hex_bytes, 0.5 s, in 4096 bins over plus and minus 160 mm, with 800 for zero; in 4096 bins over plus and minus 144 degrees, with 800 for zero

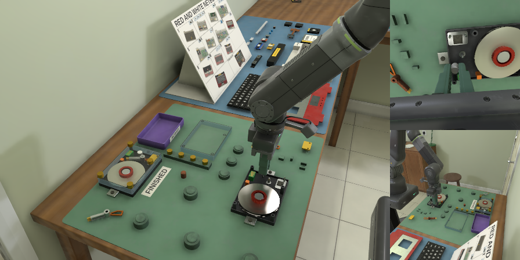R 162 577 629, 0 100 0, -42 0 -91, 12. Base. Camera 616, -1 59 81, 100 2 0

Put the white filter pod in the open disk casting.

81180383D7FD7FA800FF7800800800
